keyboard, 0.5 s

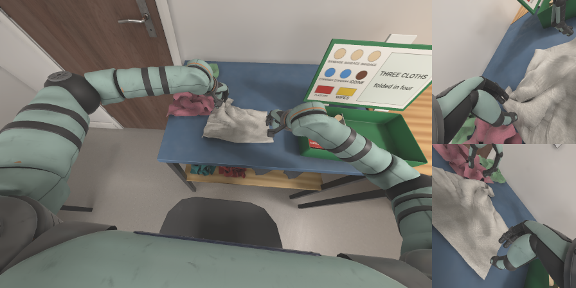R 203 465 312, 0 100 0, -7 0 100, 29, tips 13 19 105, 18 60 106, 3 60 105. L 13 444 423, 0 100 1, -59 1 -80, 29, tips 12 -19 105, 18 -60 105, 3 -60 105. Base. Head 6 54. Camera 1340, -1 89 47, 100 1 0

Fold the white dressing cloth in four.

R> a2 f11 L> a31 f15 s53 k1 q12
